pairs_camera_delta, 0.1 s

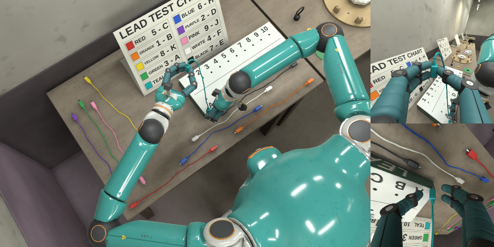R 102 -50 1352, -30 33 89, -34 84 -42, 36, tips 0 -27 146, 12 26 147, -12 26 146. L 0 -165 1121, 41 -81 42, 91 39 -14, 9, tips 0 16 145, 12 -10 146, -12 -9 146. Base. Camera 1351, 0 -32 -95

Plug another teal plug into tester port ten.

R: position x=-7 y=-2 z=+4 grip=-9 thumb thumb_x=+0 thumb_y=+5 thumb_z=-1 index index_x=+0 index_y=-5 index_z=+0 middle middle_x=+0 middle_y=-4 middle_z=+0 | L: position x=+0 y=+0 z=+0 grip=-9 thumb thumb_x=+0 thumb_y=-15 thumb_z=-6 index index_x=+0 index_y=+10 index_z=-4 middle middle_x=+0 middle_y=+10 middle_z=-4
